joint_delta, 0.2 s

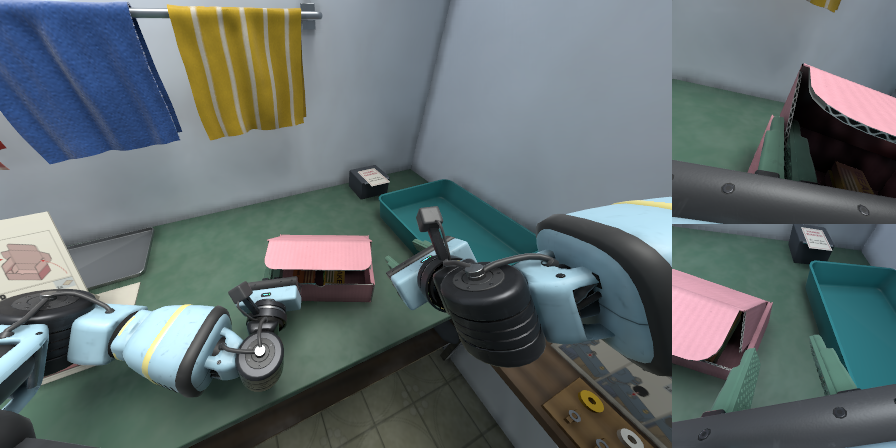R joints 145 30 -120 136 33 -73 84, 503 -84 963, 81 18 -56, 45 -81 38, 51. L joints 88 40 -100 125 -37 -103 106, 524 184 890, 98 20 3, 20 -97 11, 3. Torso joints 373. Base. Head 7 41. Camera 210 10 1282, 75 9 -66, 12 -99 0

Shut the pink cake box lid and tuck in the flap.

R565485546437735600281507 L498499500497501499502503 T501 B500500500 E500500
